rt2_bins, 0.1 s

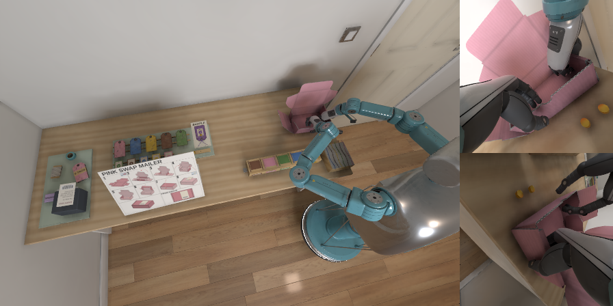R 663 11 23, 40 -35 -84, 16 94 -32, 4, tips 16 44 123, 20 64 123, 5 63 123. L 601 161 59, 10 -1 -99, -99 12 -10, 30, tips 15 -24 124, 21 -69 125, 4 -69 125. Base. Camera 136 857 1151, 38 -15 -91, -32 -95 2

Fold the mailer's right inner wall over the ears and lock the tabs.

0 128 128 128 128 128 128 255 128 128 128 128 128 128 128 128 128 128 128 128 128 128 128 175 128 128 128 128 128 128 128 128 128 128 128 128
